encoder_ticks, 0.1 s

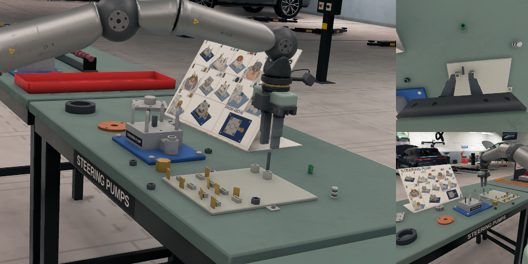R joints 22 63 3 39 -2 79 -19, 705 -261 79, 0 0 -100, -2 -100 0, 30. Torso joints 516. Base. Camera -196 -1389 460, 51 82 -25, 86 -51 7
2302,2764,2079,2489,2020,2943,1827,30,516,0,0,2048

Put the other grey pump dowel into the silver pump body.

2304,2771,2078,2481,2020,2941,1824,30,516,0,0,2048
